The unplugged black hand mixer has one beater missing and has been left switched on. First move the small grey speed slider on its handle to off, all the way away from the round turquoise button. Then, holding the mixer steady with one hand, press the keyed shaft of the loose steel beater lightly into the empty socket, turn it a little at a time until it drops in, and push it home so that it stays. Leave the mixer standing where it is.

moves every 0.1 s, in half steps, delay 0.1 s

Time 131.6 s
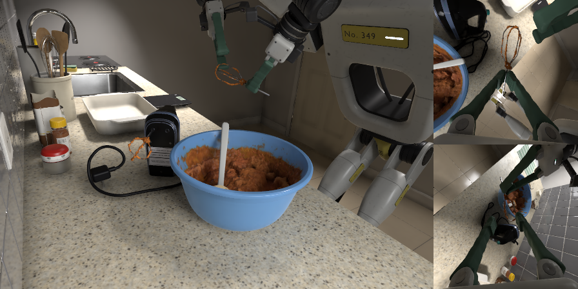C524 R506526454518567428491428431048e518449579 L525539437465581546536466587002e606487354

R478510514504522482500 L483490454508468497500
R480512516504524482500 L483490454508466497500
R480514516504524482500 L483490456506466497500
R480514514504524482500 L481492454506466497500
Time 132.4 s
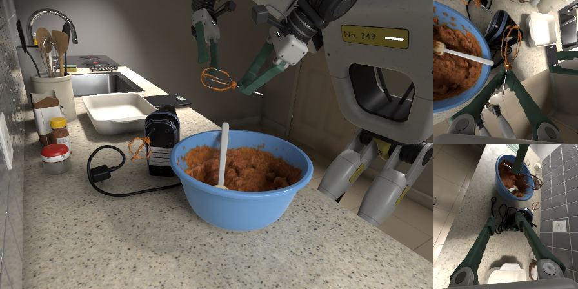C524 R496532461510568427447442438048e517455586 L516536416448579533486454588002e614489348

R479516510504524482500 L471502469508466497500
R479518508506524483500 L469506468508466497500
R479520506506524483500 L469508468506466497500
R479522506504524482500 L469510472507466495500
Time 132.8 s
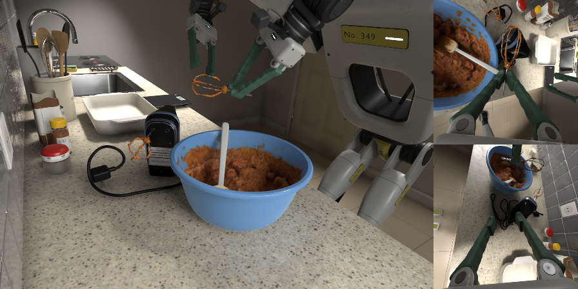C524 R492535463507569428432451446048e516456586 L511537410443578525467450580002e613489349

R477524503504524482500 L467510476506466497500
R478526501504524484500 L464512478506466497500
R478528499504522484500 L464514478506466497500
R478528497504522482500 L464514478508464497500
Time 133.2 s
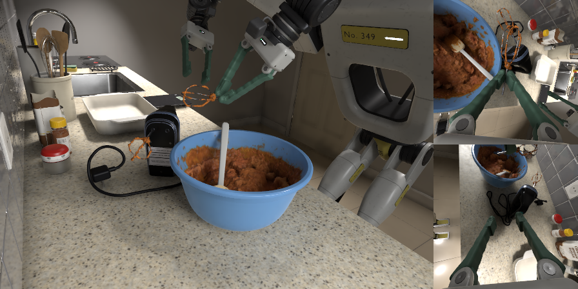C524 R487541463504571429417462458048e514458585 L503539405441579515446447566002e608490352

R477530493504524482500 L464516478508464497500
R477536491504524482500 L462516480506466497500
R477538489504524482500 L462516482506466497500
R478540485504524482500 L460516481506466497500
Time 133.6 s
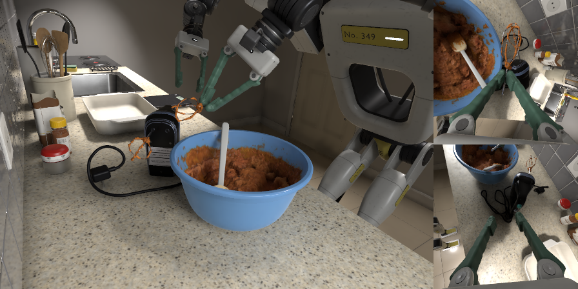C524 R482548462501573431407476472048e511461581 L495543400441580505430446546002e602490358

R476542483504524484500 L462518482506466497500
R476544481504524484500 L462518482506466497500
R476542481504524482500 L462516482506466497500
R476542481504524482500 L462516482506466497500
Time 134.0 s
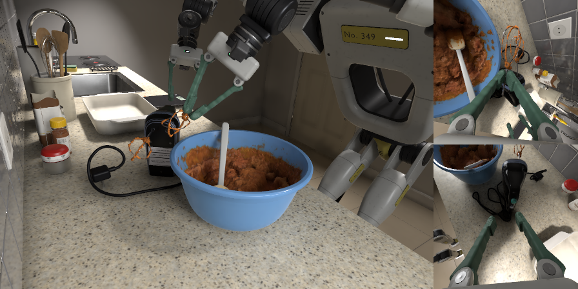C524 R476558457499575434401491491048e507466572 L486547396444583493418446521002e593490368

R480538484504520486500e485524474 L468514484506470499500
R485528488501516490500 L477510487504476498500
R491516493501510494500 L487506492502486500500
R496508498500506496500 L492502497500494500500
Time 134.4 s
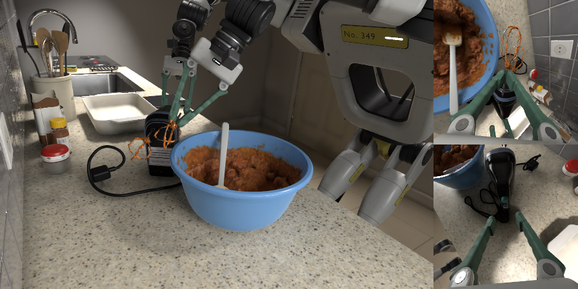C524 R473564455498576435400499503048e504469567 L481550393447584487415447505002e588490375

hold
R500500500
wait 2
R500500500500500500460
R500500500500500500460
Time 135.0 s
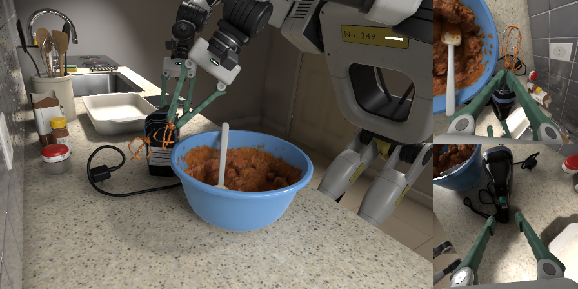C524 R473565454498576436400500504048e504470567 L480550393447584486415447504002e587490376

R500500500500500500460
R500500500500500500460
R500500500500500500470
hold
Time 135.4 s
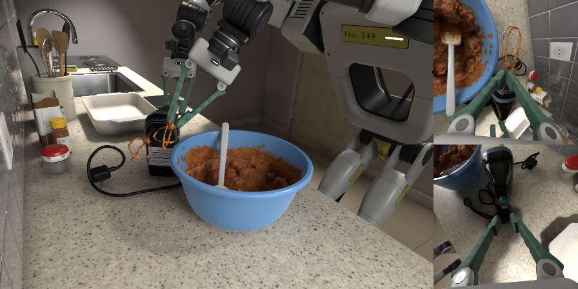C524 R473565454498576436400500504016e504470567 L480550393447584486415447504002e587490376

hold
hold
R500502496
R499504492
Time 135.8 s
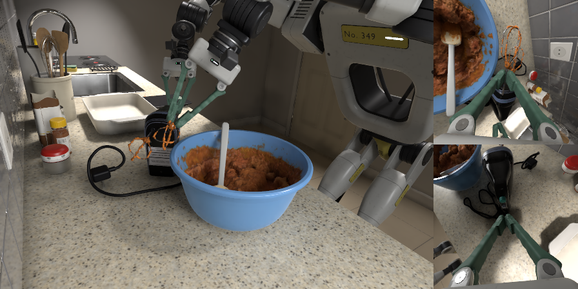C524 R473565454498576436400500504000e504470567 L480550393447584486415447504002e587490376

R500506484
R501508476e494510481
R499508472e492516481
R497508473e492520485
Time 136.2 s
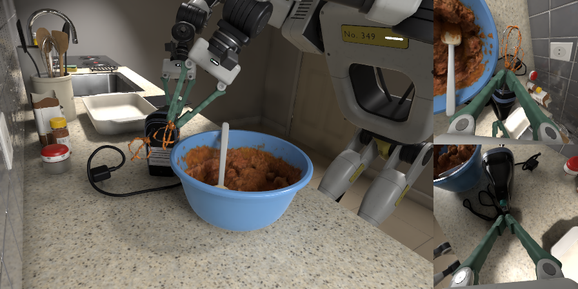C524 R473566451498576436400501504000e503471564 L480550393447584486415447504002e587490376

R499508476e494514483
R500508482e496510485
R499506490
R500510496
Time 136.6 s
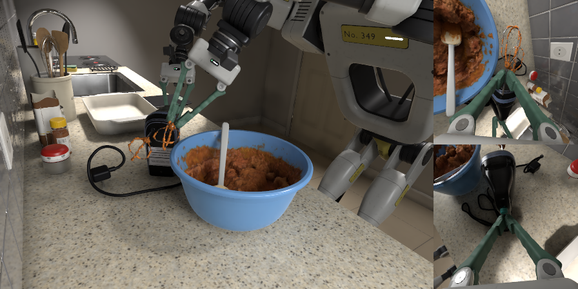C524 R472568446498577436400501504000e502475559 L480550393447584486415447504002e587490376

R500514500
R500516500
R500516500
R500518500
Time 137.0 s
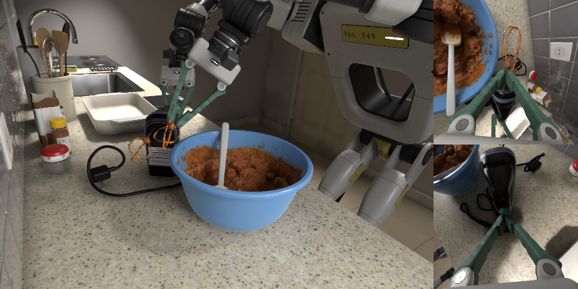C524 R473570445498576436400501504000e501477559 L480550393447584486415447504002e587490376

R498516500
R498516500
R500514498
hold
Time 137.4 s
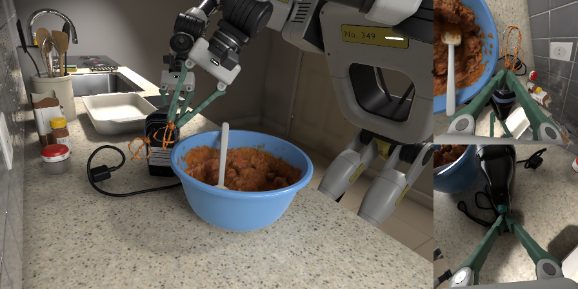C524 R473573445498576435400500504000e501478558 L480550393447584486415447504002e587490376

hold
R499498506502500500540
R501488512502500500540
R499470512500500500540
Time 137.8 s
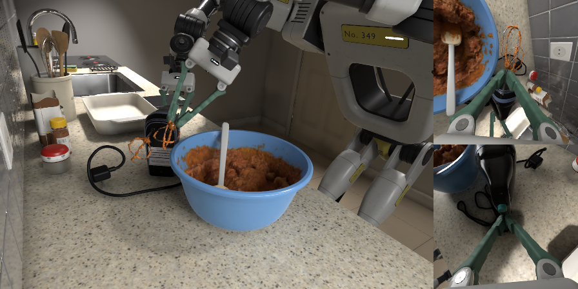C524 R472573446497577436400500504000e501477559 L480550393447584486415447504002e587490376

R499458510500500500540
R499456494500500500536
R499464476e502488484
R496478461e497502473
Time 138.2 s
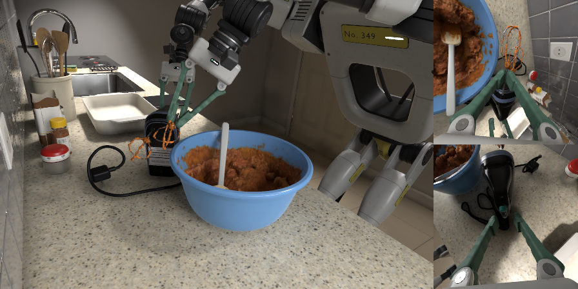C524 R472566447497576435400500504044e502473561 L480550393447584486415447504002e587490376

R495492455e494514467
R496500461e493516469
R499500472
R502500486
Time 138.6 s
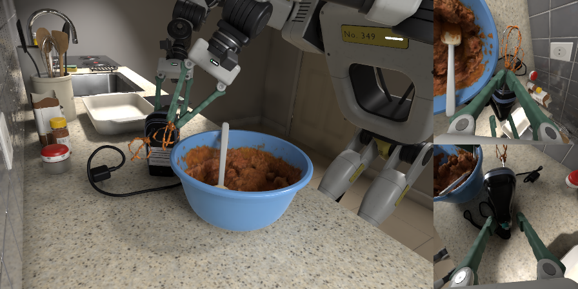C524 R471563439498577436400500504052e501475555 L480550393447584486415447504002e587490376

R501500494
hold
hold
R500500500500500500460
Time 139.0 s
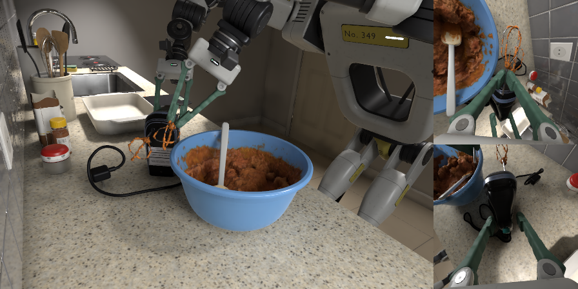C524 R472563437497577436400500504052e501475553 L480550393447584486415447504002e587490376

R500500500500500500460 L500500500
R500500500500500500460
R500500500500500500460
R500500502500500500467
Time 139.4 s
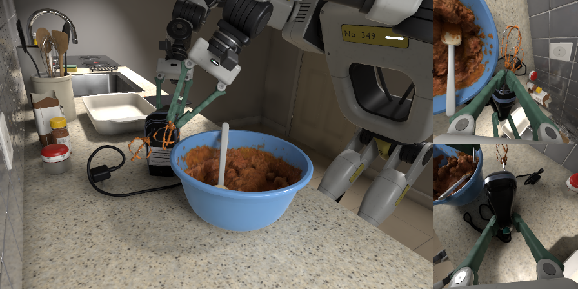C524 R472563437497577436400500504030e501475553 L480550393447584486415447504002e587490376

hold
hold
hold
L498506502500500498500
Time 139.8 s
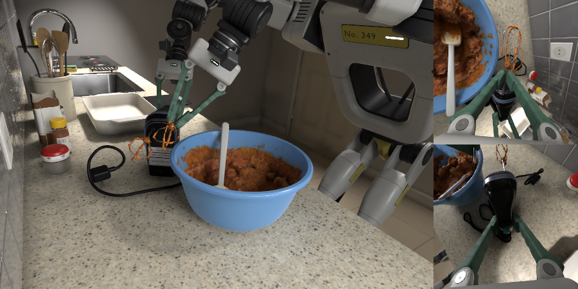C524 R472563437497577436400500504029e501475553 L480550393447584486415447504002e587490376

L494512501500500496500
L488520501501500494500
L486524500499500494500
L484526502498500496500
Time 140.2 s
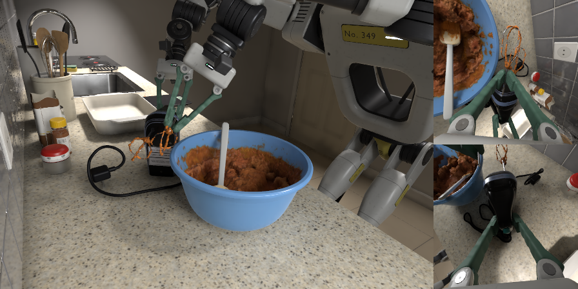C524 R472563437497577436400500504029e501475553 L478553393450586487413450503002e586490379

L484526502
L484528500
L486528500
L488520501
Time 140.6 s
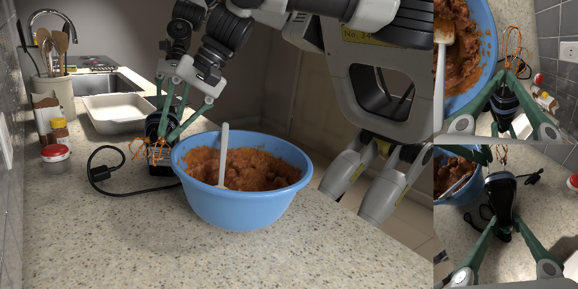C524 R472563437497577436400500504029e501475553 L475559393451586487413451504002e583493384

L492512501
L496506502
L498504500
hold
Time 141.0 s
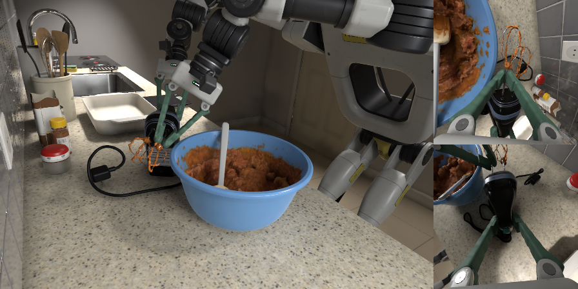C524 R472563437497577436400500504029e501475553 L473562393451586486413451504002e582494386

hold
hold
L499500506
L499500512
L498500514
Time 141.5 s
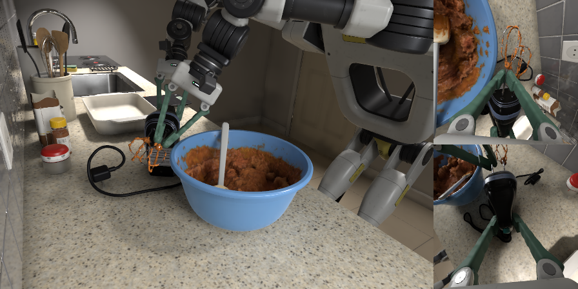C524 R472563437497577436400500504029e501475553 L473562394451586487413451504002e581495387

L501500512
L501500508
L501500508
L501500508
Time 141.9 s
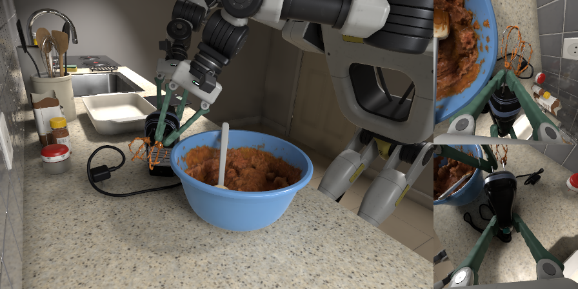C524 R472563437497577436400500504029e501475553 L473562396451586486413451504002e581495388

L499500508
R500500500 L500500504500500498500
hold
hold
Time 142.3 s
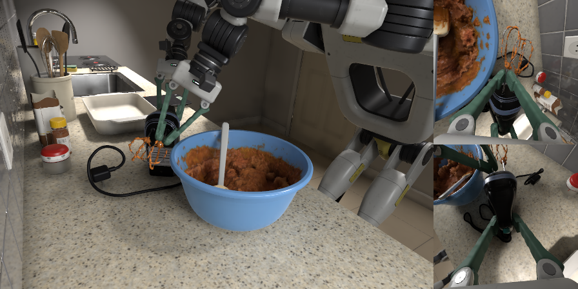C524 R472563437498577436400500504029e501475553 L473562397452587487412452503002e581494389

hold
L498500500499500508500
L498498502500500514500
L500500502501500512500
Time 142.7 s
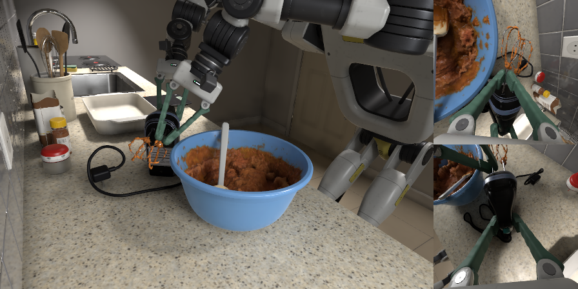C524 R472563437497577436400500504029e501475553 L473562397447584486415447504002e582496384

L500500502501500506500
L500500504501500508500
R500500500 L499498506500500514500
L499498506e513506477
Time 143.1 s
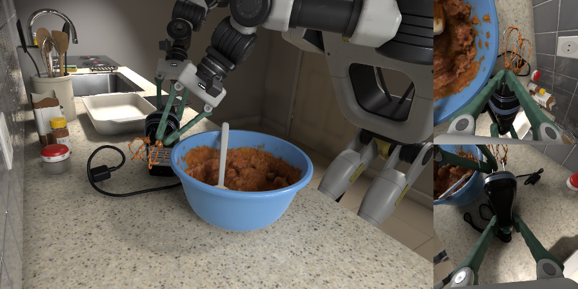C524 R472563437497577436400500504029e501475553 L473562397443581486418442503002e584498381

L499500508502502504500e505498491
L499500510501502506500
R500500500 L501498512501500510500
L501498512501500508500
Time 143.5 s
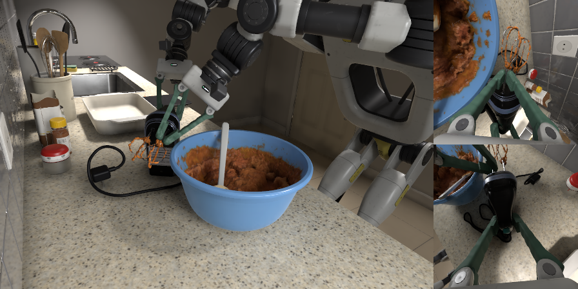C524 R472563437498577436400500504029e501475553 L473562398438577487422438503002e587499376

L500500514
hold
hold
hold
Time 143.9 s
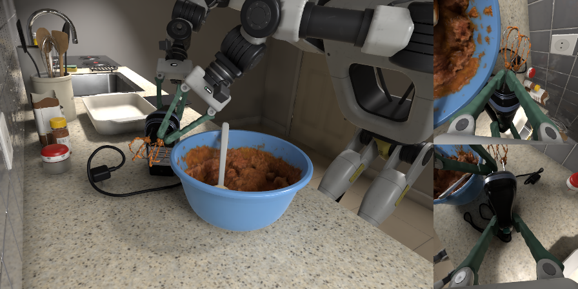C524 R472563437498577436400500504029e501475553 L473562399436575487424436503002e588501375

L499500510
L500500514
L500498518
L500500520
L499500522
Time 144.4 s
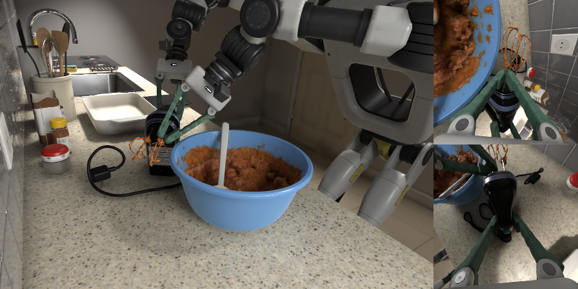C524 R472563437498577436400500504029e501475553 L473562400436575486424436503002e587501375

L499500522
L499500524
L501500526
L501500528
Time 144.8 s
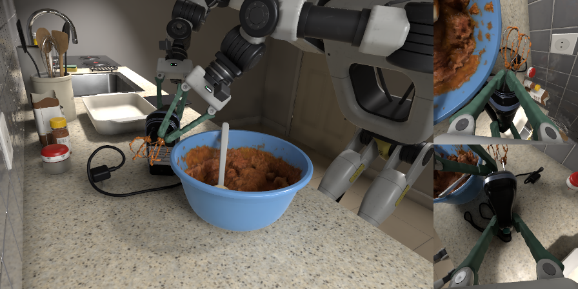C524 R472563438498577436400500504029e501475553 L473562401436575485424435503002e587501376

L501500528
L499500530
L499500524
L500500520
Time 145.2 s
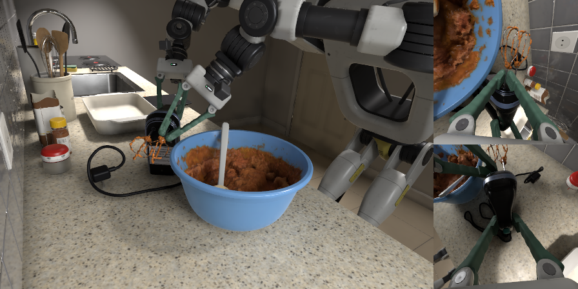C524 R472563438498577436400500504029e501475553 L473562403436575485424435503002e586501377

L500500518
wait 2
L499500510
L498500502
L499500494
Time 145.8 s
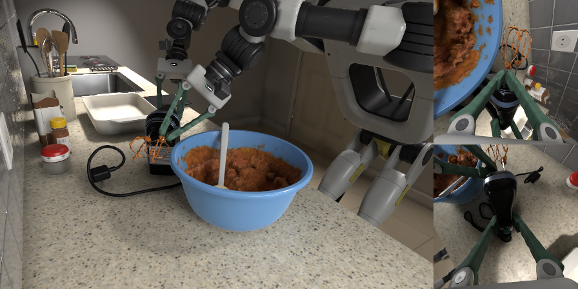C524 R472563438498577436400500504029e501475553 L473562403436575486424436503002e586501377

L499500488
L499500488
L499500488
L499500490
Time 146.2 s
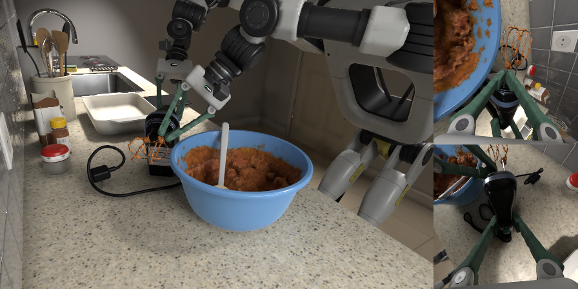C524 R472563437497577436400500505029e501475553 L473562402436575487424435503002e587501376

hold
hold
R500500502500500500526 L500500496500498500511
L500500500
L500500502
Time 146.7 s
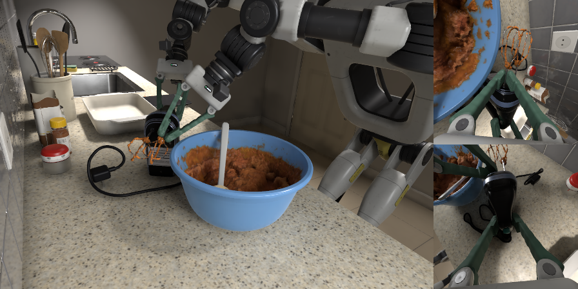C524 R472563437497577436400500505029e501475553 L473562402436576487424435503002e587501375

hold
hold
L502498500
L512486501
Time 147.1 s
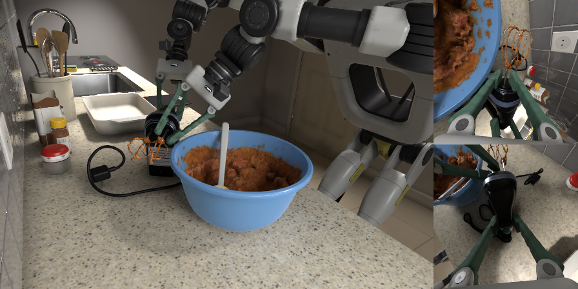C524 R472563437497577436400500505029e501475553 L473562402436576487424436503017e587501376

R500496502 L524472503
R501484512 L540454505
R503466527 L551442508
R507446543 L555436514
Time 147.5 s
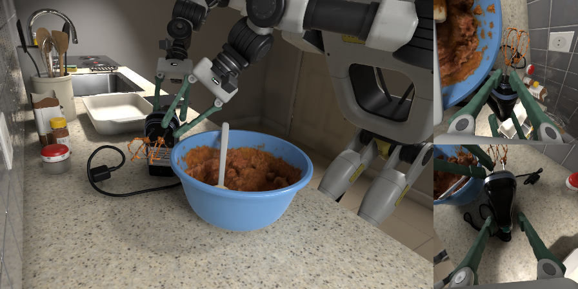C524 R471562438497577436400500505055e502475554 L478556403436575487424435503017e589498372

R511434558 L554434518e516442486
R517428564 L554436518e519420488
R521432561 L553438516
R521446549 L545452515e518426498
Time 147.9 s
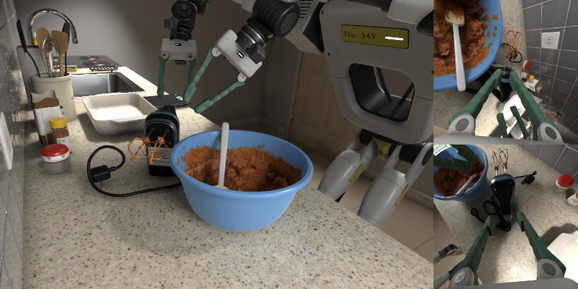C524 R473549449497576436400500505055e505467567 L490542406435575487424435503017e593487368

R514462534 L531466510e520428500
R506480517 L516482504
L504496500
hold
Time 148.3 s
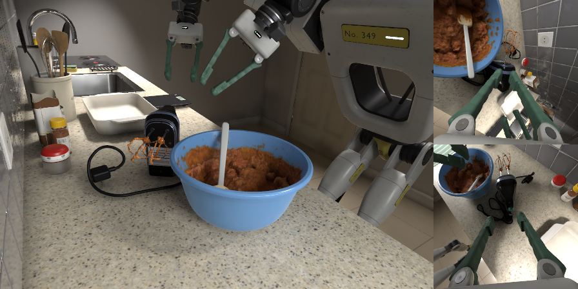C524 R477539457497576436400500505055e509463576 L497534408435575487424435503017e597475367

hold
hold
L502498502
hold
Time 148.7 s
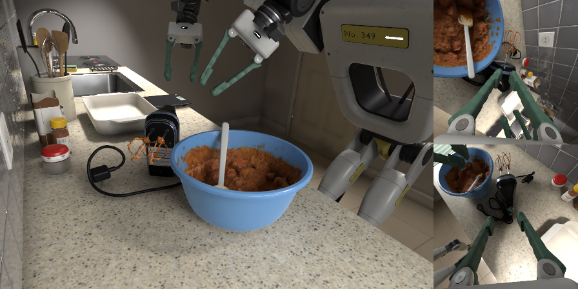C524 R477540457497577436400500505055e509463575 L497534408436576487424436503017e597475368

R500500500
hold
hold
hold
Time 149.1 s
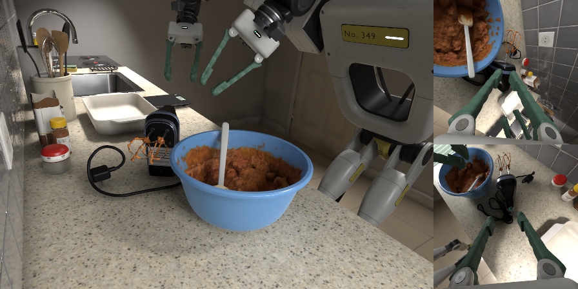C524 R477540457497577436400500505055e509462575 L497534408436576487424436503017e597475368

L500500500
hold
hold
hold
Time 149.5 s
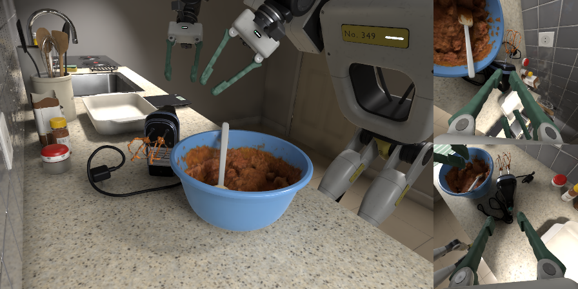C524 R477540457497577436400500505055e509462575 L497534408436576487424436503017e597475368

hold
hold
hold
hold
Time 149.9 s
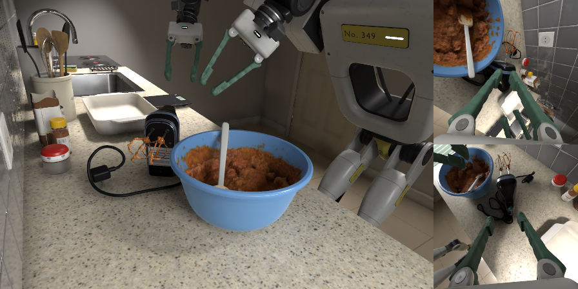C524 R477540457497577436400500505055e509462575 L497534408436576487424436503017e597475368

done
